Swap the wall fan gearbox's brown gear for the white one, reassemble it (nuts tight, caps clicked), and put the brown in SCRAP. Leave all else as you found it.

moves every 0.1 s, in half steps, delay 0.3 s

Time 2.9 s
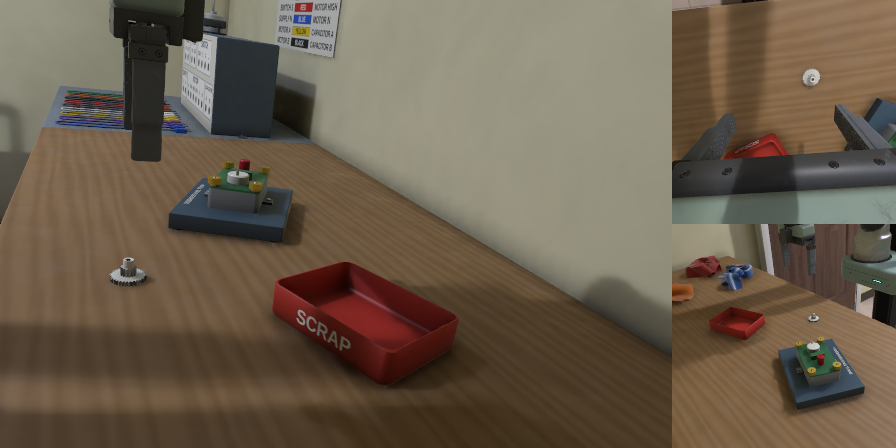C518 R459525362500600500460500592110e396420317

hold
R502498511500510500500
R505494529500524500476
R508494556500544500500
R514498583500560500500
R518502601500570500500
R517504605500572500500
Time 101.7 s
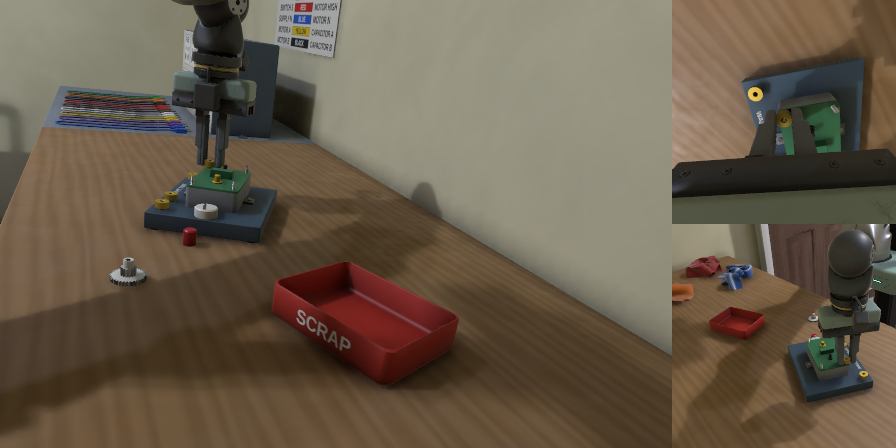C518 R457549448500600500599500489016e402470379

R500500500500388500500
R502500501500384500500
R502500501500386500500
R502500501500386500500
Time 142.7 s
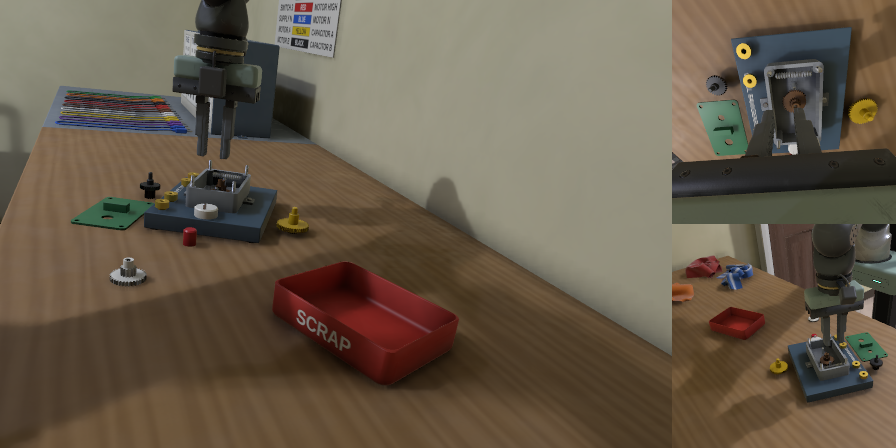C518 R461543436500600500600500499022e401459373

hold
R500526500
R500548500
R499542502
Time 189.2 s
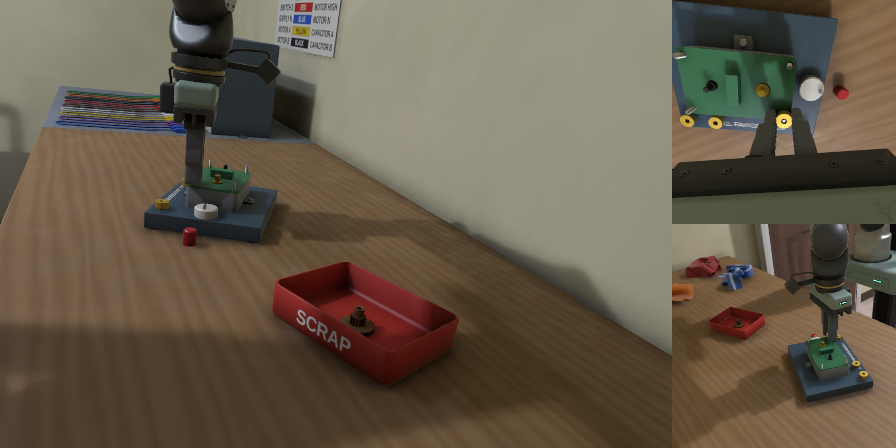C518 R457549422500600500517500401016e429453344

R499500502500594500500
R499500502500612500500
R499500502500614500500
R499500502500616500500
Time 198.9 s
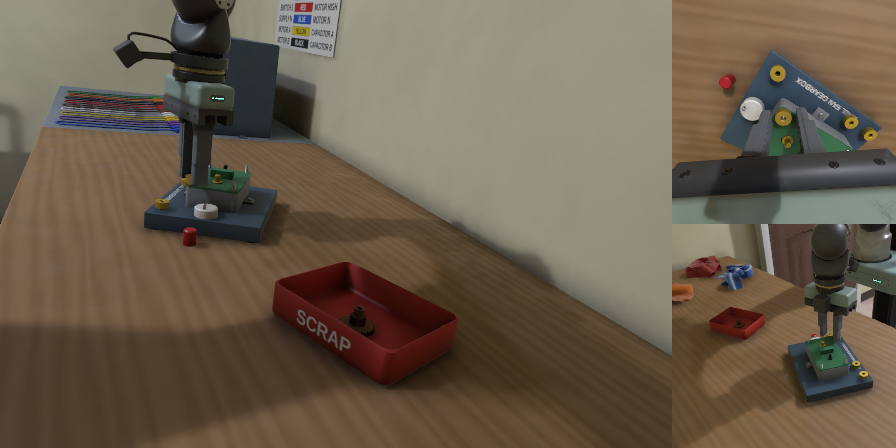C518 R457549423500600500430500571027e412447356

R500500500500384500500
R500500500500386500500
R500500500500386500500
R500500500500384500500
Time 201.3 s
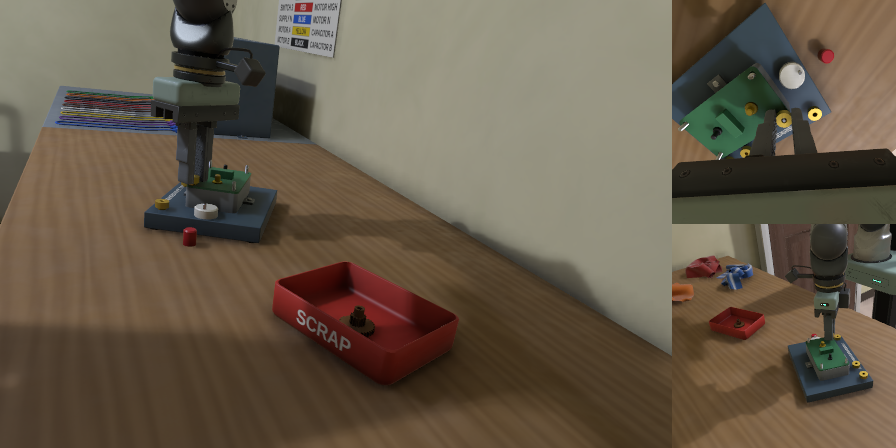C518 R457549422500600500441500419016e424450348

R501500504498614499500
R501500503501612498500
R501500503501612498500
R501500503501614498500
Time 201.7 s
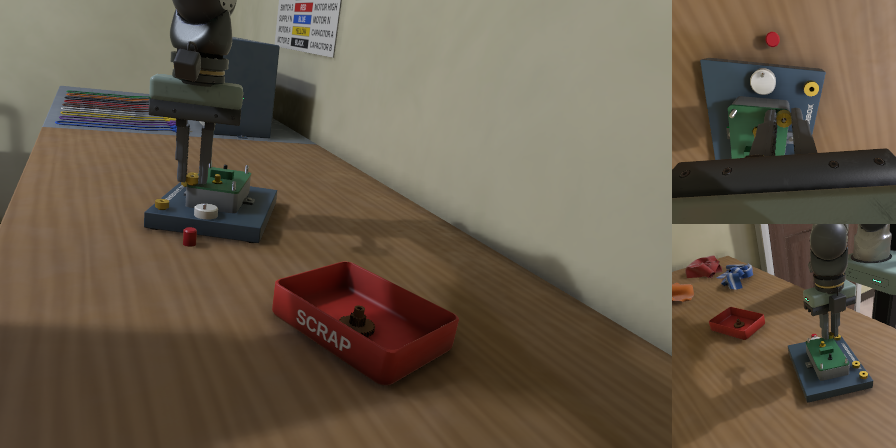C518 R457549422500600500400499494016e418448352

R501500503501614498500
R501500503501614498500
R503500503501614498500
R503500503501614498500
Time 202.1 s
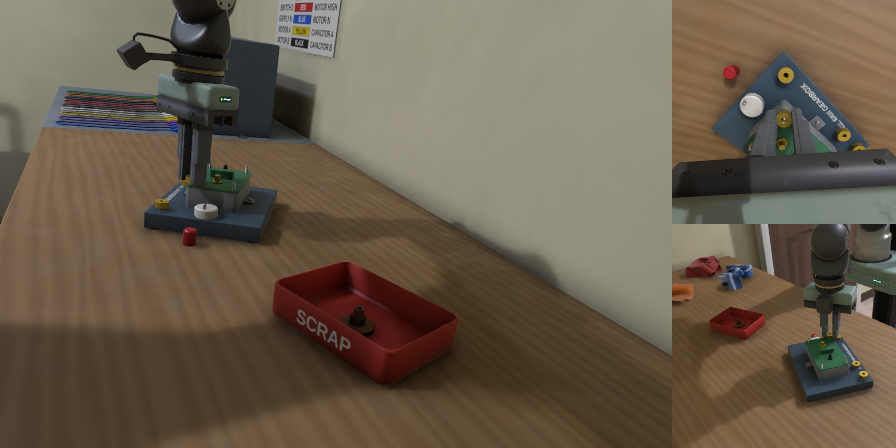C518 R457549422499600500431500573016e412447357

R504500501501612498500
R502500501501612498500
R502500501498614499500
R502500501498614499500
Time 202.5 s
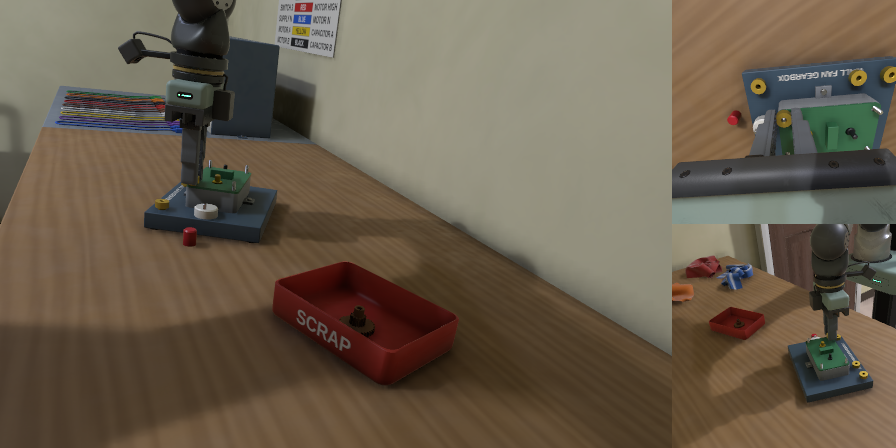C518 R456549422499600500513500599016e406447361

R502500501501612498500
R502500501501612498500
R502500501500614500500
R502500501498606499500
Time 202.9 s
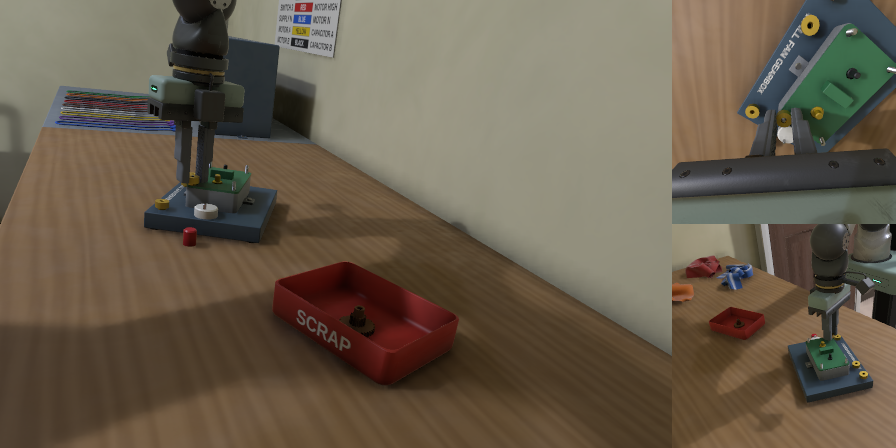C518 R457549422499600500584501554016e400449366

R500500500498566499500
R500500500500524500500
hold
hold
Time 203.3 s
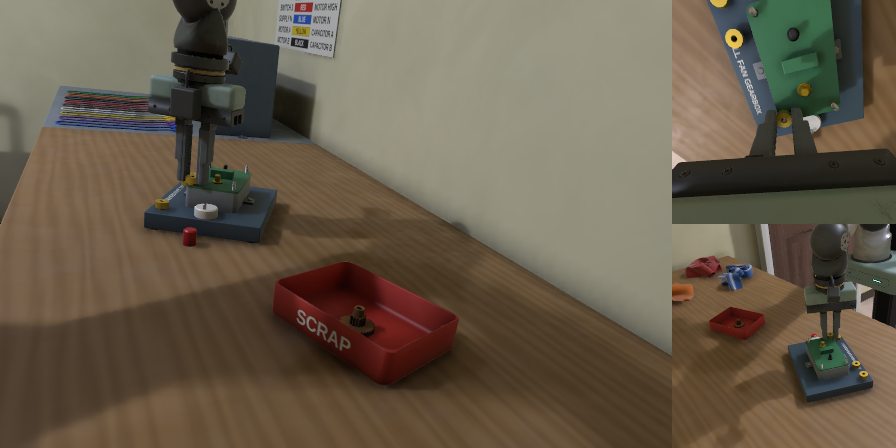C518 R457549423500600500596500473016e395451370

R500500500500502500511
hold
hold
hold
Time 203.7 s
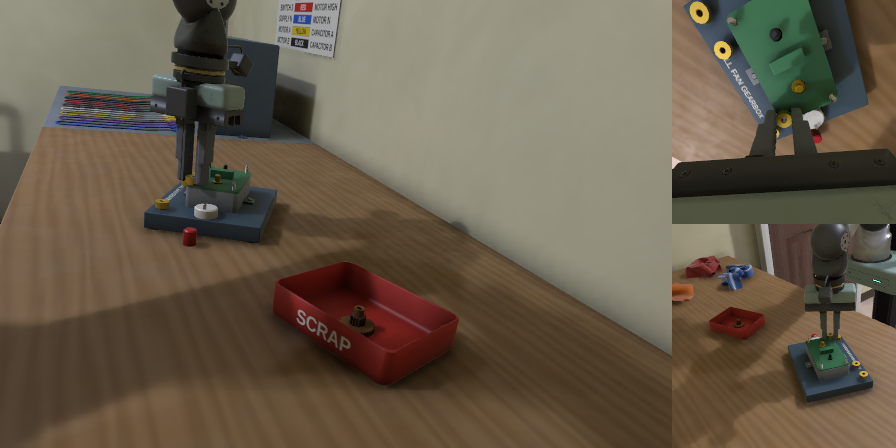C518 R457549423500600500593500464016e394451371

R500492500500482500500
R500478500500452500500
R497470508500422500500
R494474523500400500500
R489482551500388500500
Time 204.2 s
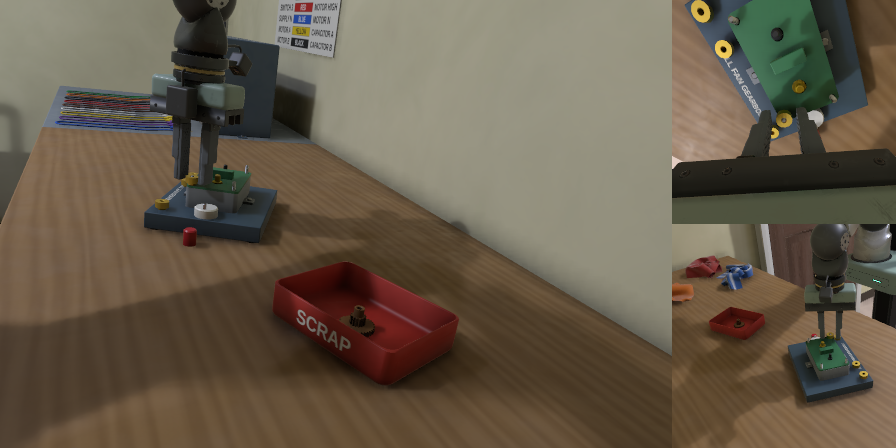C518 R457548423500600500595500469027e394451370

R483488581500386500500
R479494598500386500500
R477502602500386500500
R478510588502394501500
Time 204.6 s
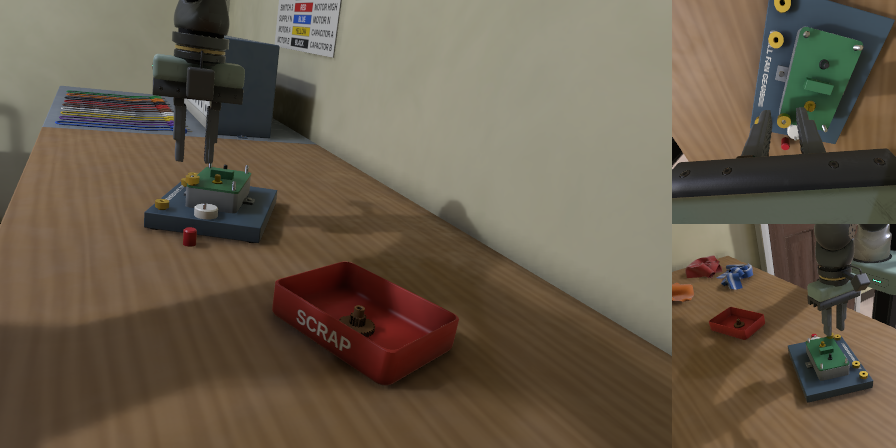C518 R455543428500600500592500540027e398450368

R485516561502412501500
R493514533500440500500
R497508514500472500500
hold
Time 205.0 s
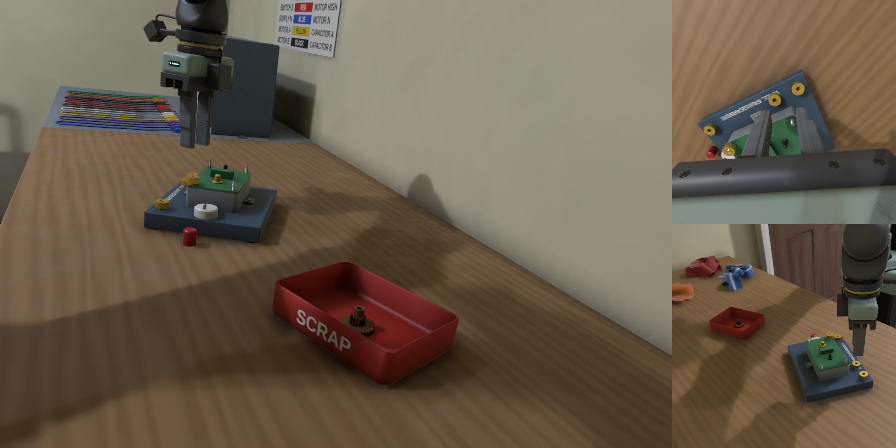C518 R450543450500600500529500596027e403464375

hold
hold
R500522500
R500542500
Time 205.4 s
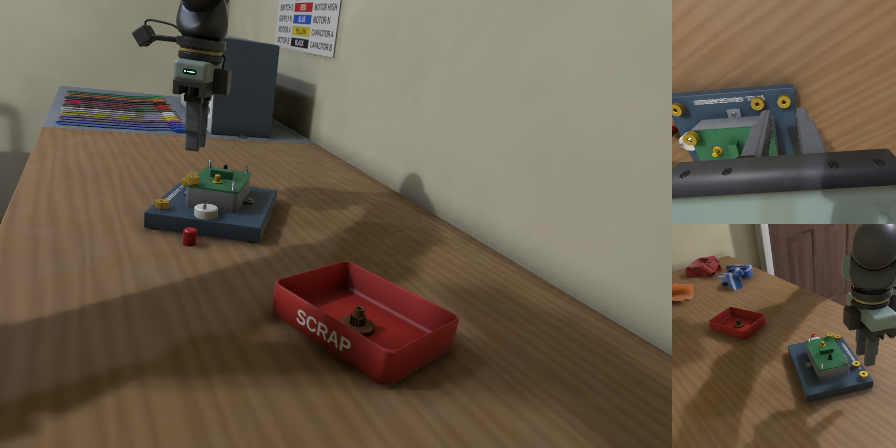C518 R449544454500600500501500600027e405469377

R500550500
R498544499
R500532500
R500518500
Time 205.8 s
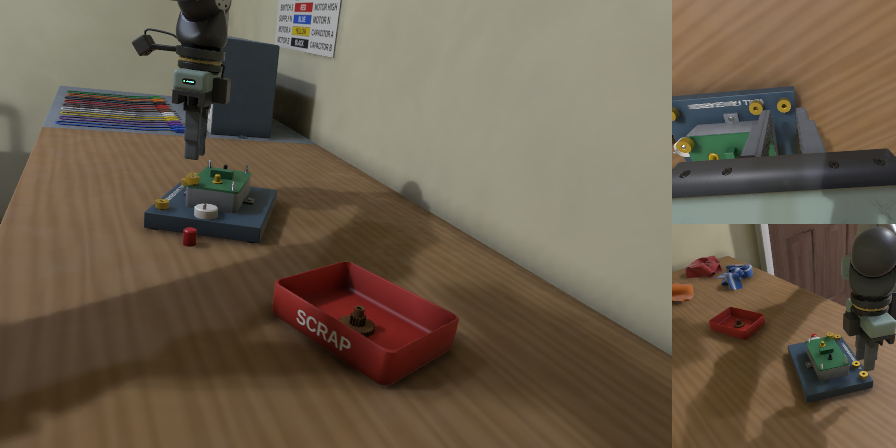C518 R449548454500600500501500600027e405471378

R500508500
hold
R500500500
R500498500500500500473
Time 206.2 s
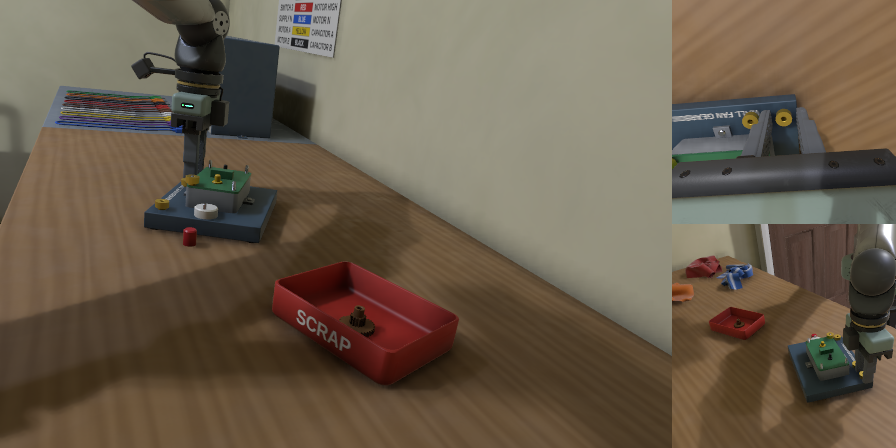C518 R449556454500600500501500600027e405473379

hold
R500500500
hold
hold
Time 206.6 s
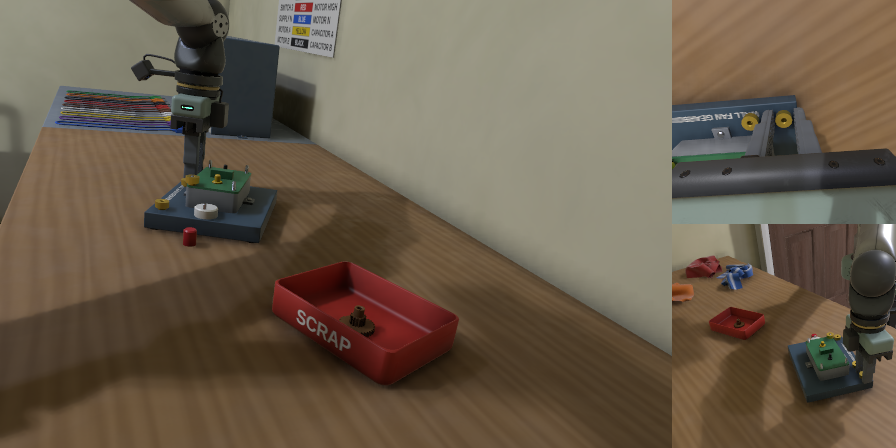C518 R449557454500600500501500600016e405474379

hold
R500488500
R500472500
R500448500
R502434501500494500500
R505450498500464500500
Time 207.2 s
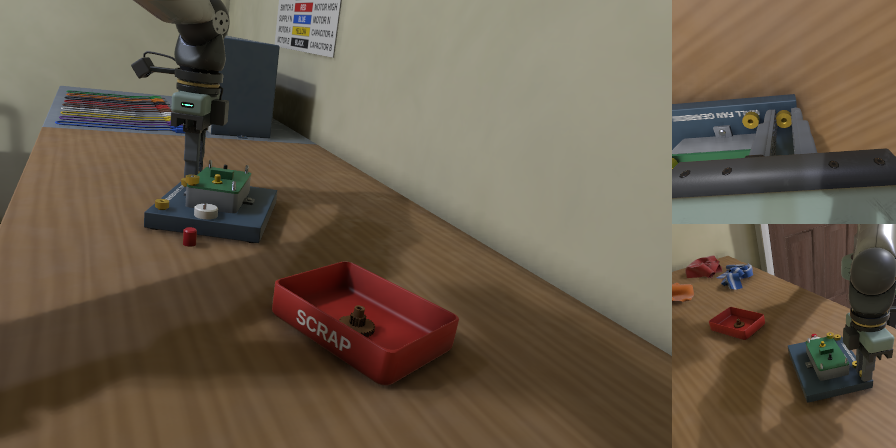C518 R449556454500600500501500600016e405473379

R510478497500430500500
R519492494500404500500
R526494492499390502500
R529494491499388502500
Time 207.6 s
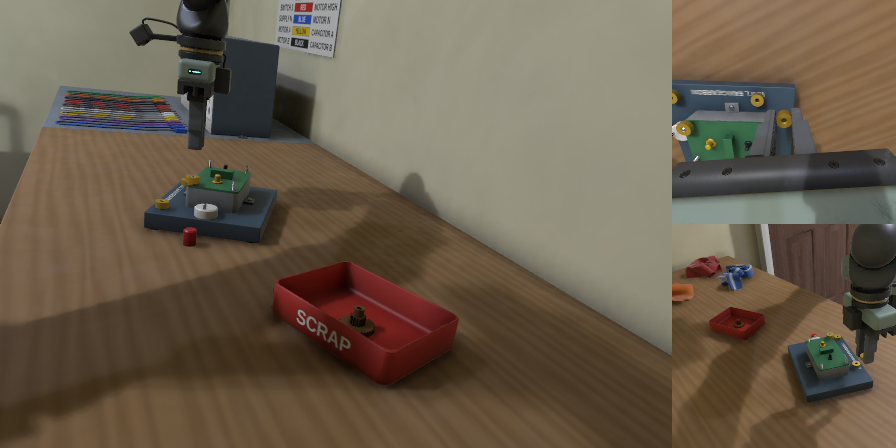C518 R450544454500600500481500598016e405469377

R528496493500386500500
R528496493501384498500
R530500491500386500500
R529500491500386500500
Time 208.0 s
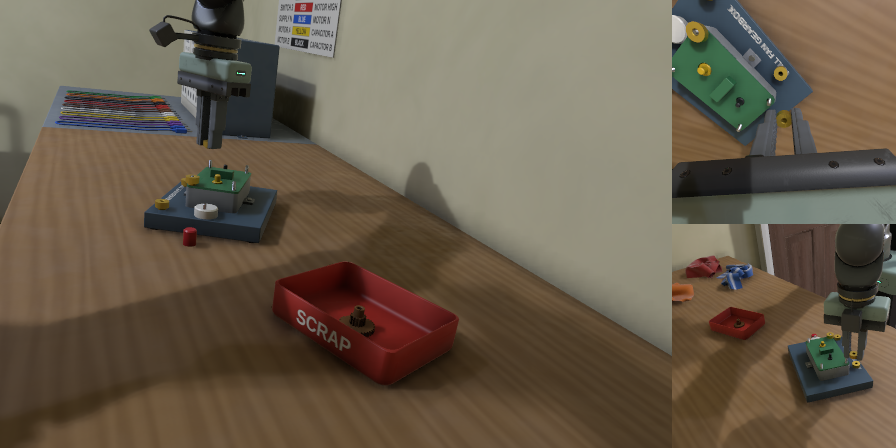C518 R456542452499600500414499552016e411471374

R528500493500386500500
R529502491500384500500
R529506491500384500500
R529506491501386498500
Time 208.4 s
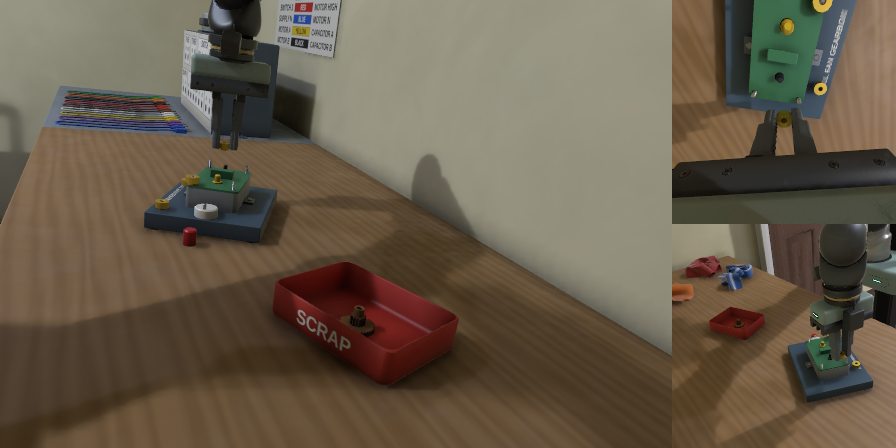C518 R461542451500600500403500476016e417474373

R527508495501386498500
R523506495500386500500
R514508496500386500500
R505504498500396500500
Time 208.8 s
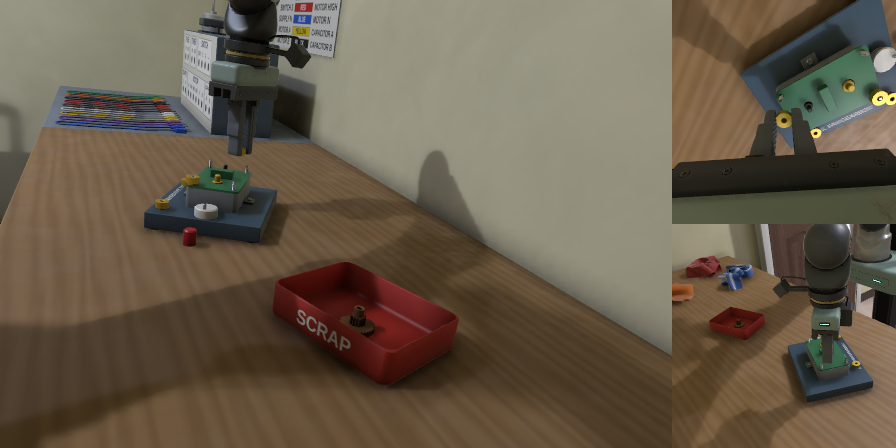C518 R468543448500600500468500405016e421479371

R503502499500414500500
R500502500500450500500
hold
R500500500500498500500
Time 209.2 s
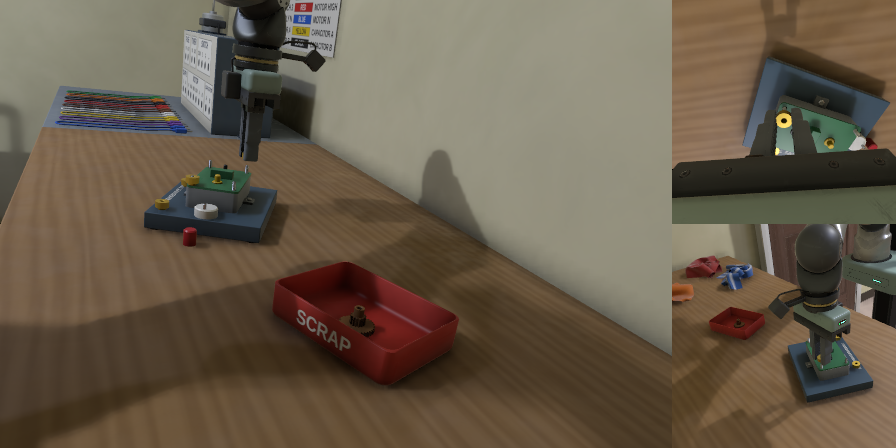C518 R471544448500600500547500412016e423483371

R500500500
hold
R497502501
R497506501
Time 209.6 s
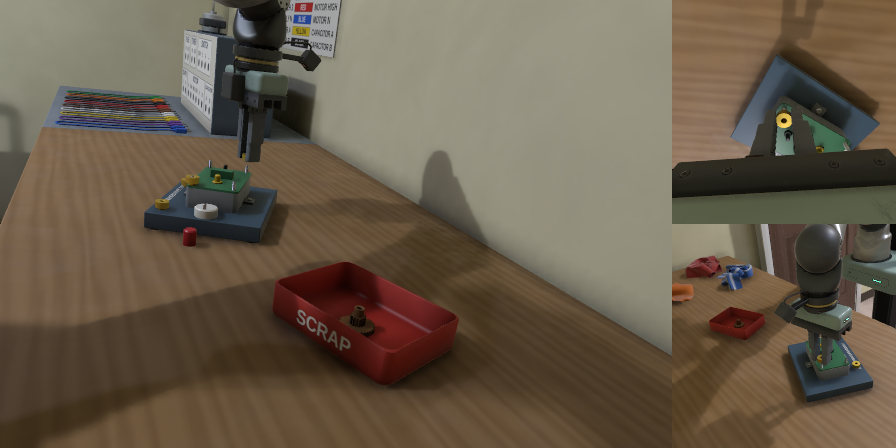C518 R471545448500600500559500420016e424483371

R500508500
R501510498
R500510500
R500510500
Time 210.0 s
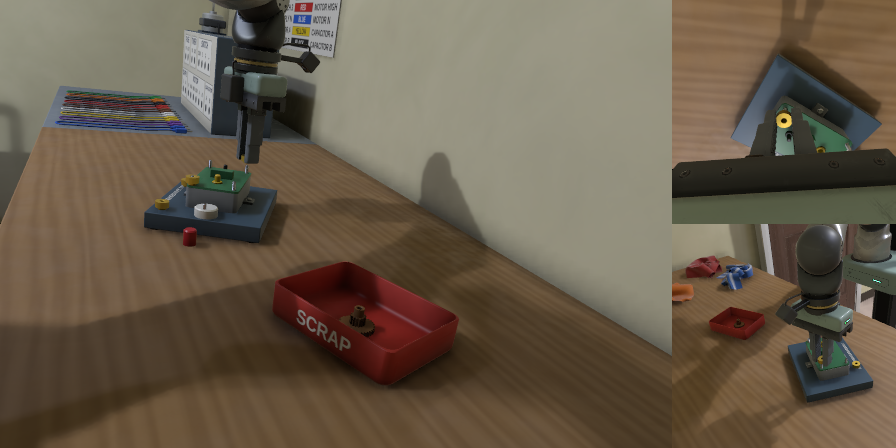C518 R471545448500600500559500420016e424483371

R500512500
R500508500
R500506500
hold
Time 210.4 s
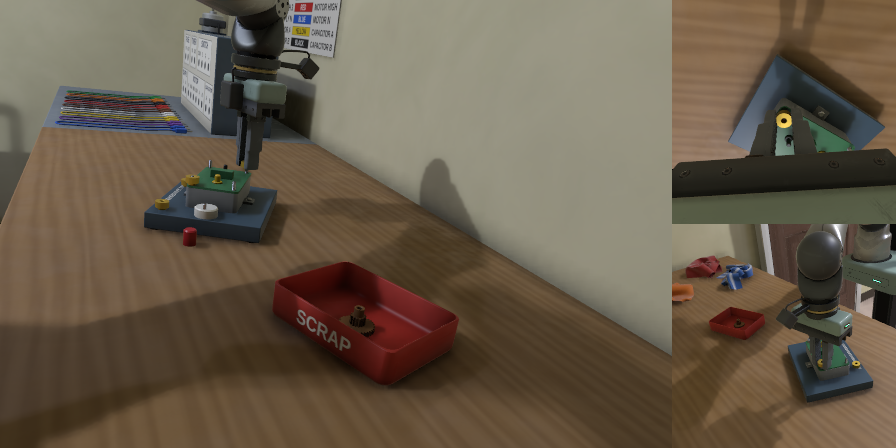C518 R471548448500600500559500419016e424483370

hold
R500502500500548500500
R500502500500598500500
R499502502500614500500
R499502502500616500500
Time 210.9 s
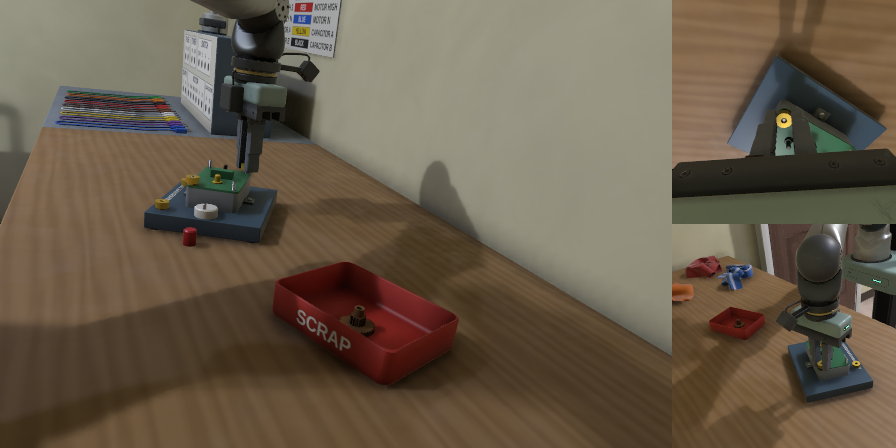C518 R471549448500600500559500419016e424483370

R499502502500616500500
R499502502500616500500
R499502502500616500500
R499502502500616500500
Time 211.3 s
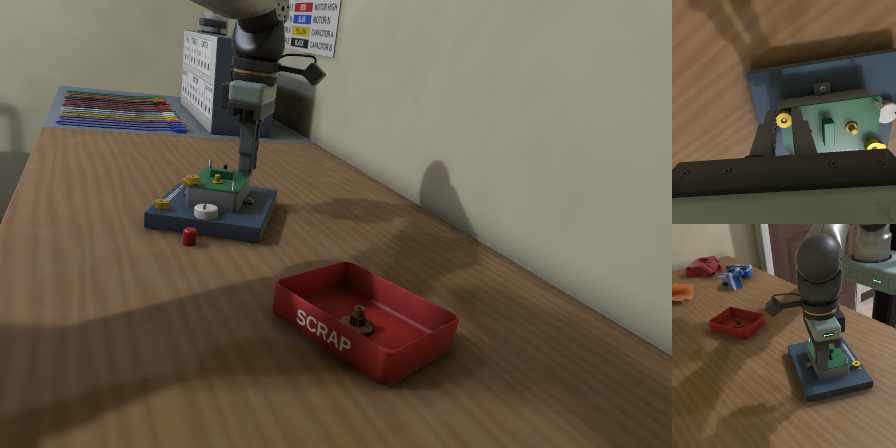C518 R471549448500600500482500402016e423483371

R499502502500616500500
R499502502500616500500
R499502502501616498500
R499502502501616498500
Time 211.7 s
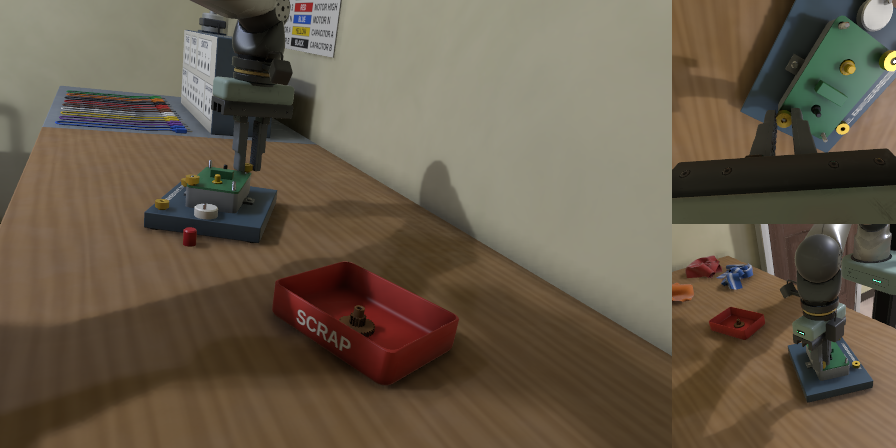C518 R471549448500600500412500453016e422483372

R499502502500616500500
R499502502500616500500
R501502503500616500500
R501502503500616500500
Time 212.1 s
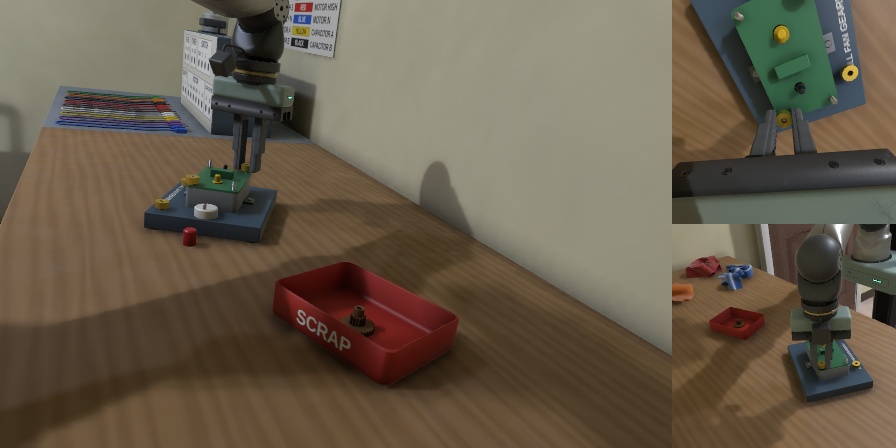C518 R471549448500600500408500540016e420482373

R501502503500614500500
R499502502501614498500
R500502500501616498500
R500502500500616500500
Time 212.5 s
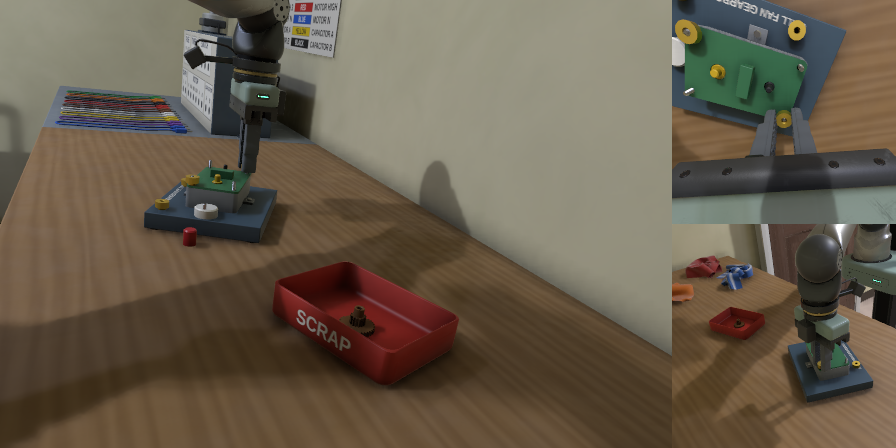C518 R471549448500600500474500597016e419483374

R500500500500616500500
R500500500500616500500
R500500500500616500500
R500500500500608500511
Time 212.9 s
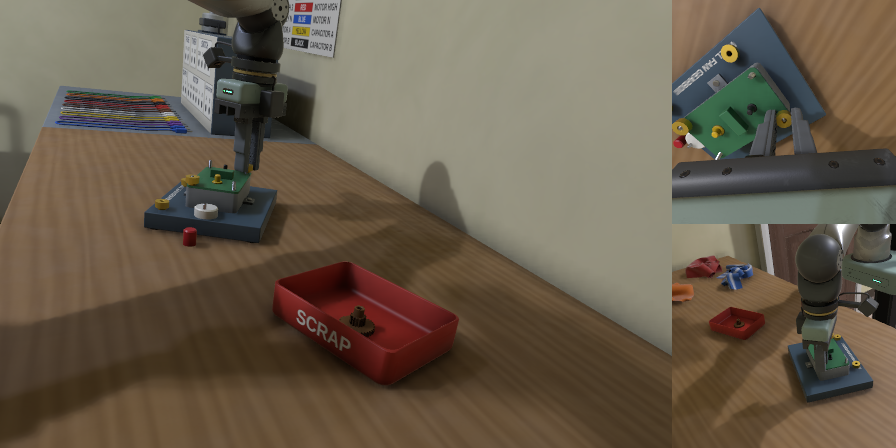C518 R471549448500600500559500581016e417482375

R500500500500566500500
hold
R500502500500502500500
R500502500500492500500
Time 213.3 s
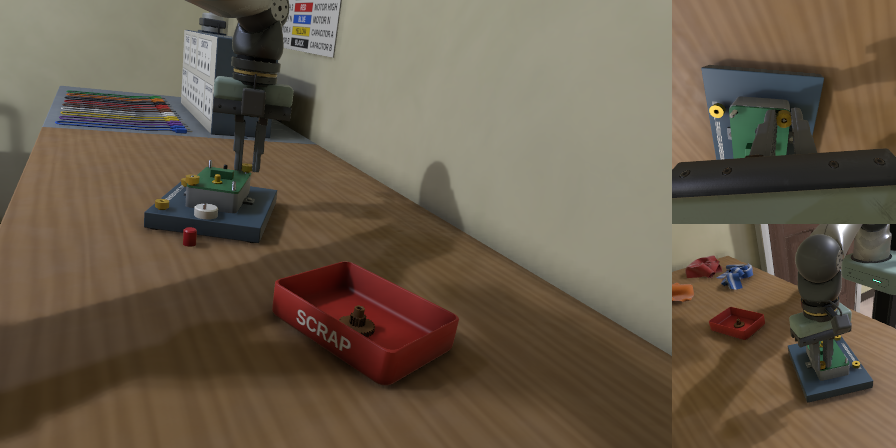C518 R471549448500600500600500506018e416483376

R500500500500450500500
R502498501500406500500
R502500501500388500500
R501502498500384500500
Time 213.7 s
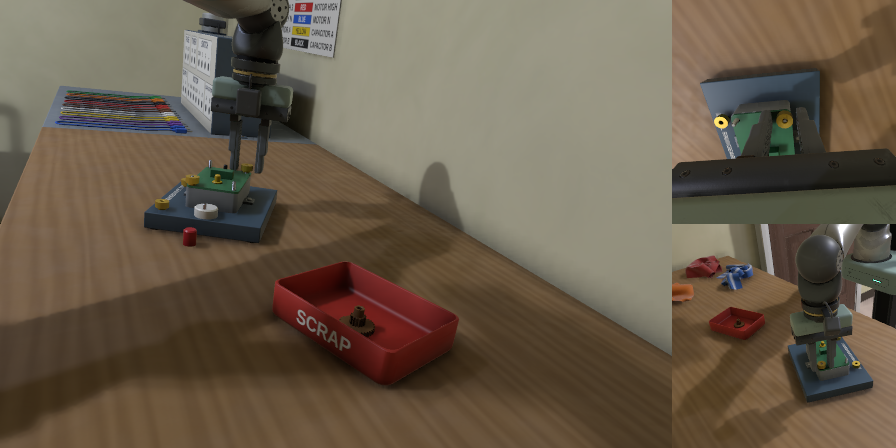C518 R471549448500600500600500499027e416483376

R500500500500384500500
R500498500500384500500
R500500500500384500500
R500498500500386500500
